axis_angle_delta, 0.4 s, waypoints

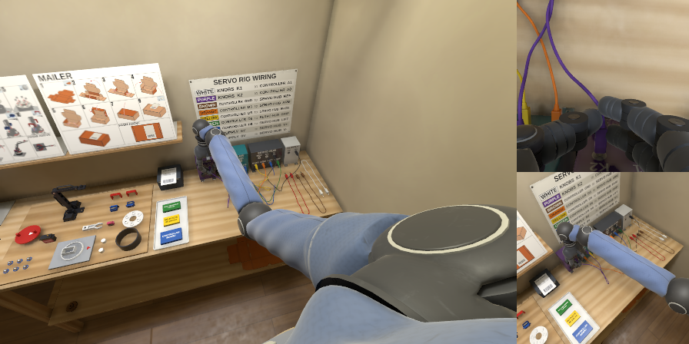R 972 -310 102, 0 0 -100, 33 94 0, 0, tips 0 -12 175, 15 5 177, -15 13 177. Base. Head -34 45. Camera 125 -50 944, 59 -39 -71, -55 -83 0

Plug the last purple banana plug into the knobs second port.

position: 0.9 -0.3 0.3; rotation: -0.03 -0.76 -0.65 0.2; thumb: 0.0 2.5 -1.4; index: 0.0 -1.9 -1.1; middle: 0.0 -2.1 -1.0
head: 0.1 0.0
